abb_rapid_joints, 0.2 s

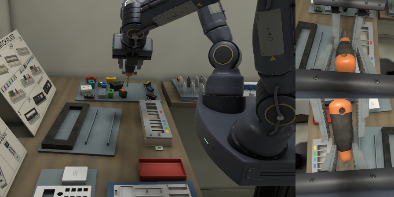R joints 29 22 39 108 10 52 91, 421 -88 226, 1 67 -74, 100 -1 0, 27. L joints -20 26 3 103 30 46 -88, 422 -57 253, -1 -70 -71, -100 1 0, 45. Torso joints 505. Base. Camera 481 869 529, -12 -91 -38, -99 10 7
T_ROB_R: MoveAbsJ [29.2,21.7,38.9,107.7,10.3,52.1,91.4], vmax, fine, tool0;
T_ROB_R: g_MoveTo 26.6;
T_ROB_L: MoveAbsJ [-20.0,25.5,3.0,102.8,30.5,46.3,-88.3], vmax, fine, tool0;
T_ROB_L: g_MoveTo 45.5;
Set_torso [505.3];
Set_base [0.0,0.0,0.0];

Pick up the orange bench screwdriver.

T_ROB_R: g_MoveTo 0.0;
T_ROB_L: MoveAbsJ [-20.3,26.3,3.3,103.1,30.8,45.0,-88.4], vmax, fine, tool0;
